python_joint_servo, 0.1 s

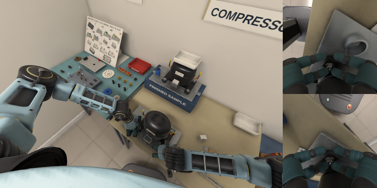R joints 39 38 -101 123 -164 78 173, 267 -69 823, 28 7 -96, -25 97 0, 15, tips 19 -15 109, 19 15 109, -19 11 106, -19 -11 106. L joints 76 40 -124 108 -114 37 78, 347 97 823, 0 -30 -95, 100 1 0, 14, tips 19 15 109, 19 -15 109, -19 -11 106, -19 11 106. Torso joints 802. Base. Camera 119 17 1493, 58 13 -80, 22 -97 0
right.servo_j([0.683, 0.663, -1.758, 2.144, -2.868, 1.362, 3.015])
right.gripper.move(0.015)
right.move_thumb(0.019, -0.015, 0.109)
right.move_index(0.019, 0.015, 0.109)
right.move_middle(-0.019, 0.011, 0.106)
right.move_ring(-0.019, -0.011, 0.106)
left.servo_j([1.326, 0.703, -2.163, 1.887, -1.984, 0.649, 1.359])
left.gripper.move(0.014)
left.move_thumb(0.019, 0.015, 0.109)
left.move_index(0.019, -0.015, 0.109)
left.move_middle(-0.019, -0.011, 0.106)
left.move_ring(-0.019, 0.011, 0.106)
torso.move(0.802)
base.move(0.000, 0.000, 0.000)

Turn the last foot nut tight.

right.servo_j([0.681, 0.660, -1.756, 2.116, -2.852, 1.343, 3.007])
right.move_middle(-0.019, 0.011, 0.110)
right.move_ring(-0.019, -0.012, 0.109)
left.servo_j([1.332, 0.695, -2.162, 1.887, -1.977, 0.668, 1.355])
left.move_middle(-0.019, -0.012, 0.106)
left.move_ring(-0.019, 0.012, 0.106)
torso.move(0.801)
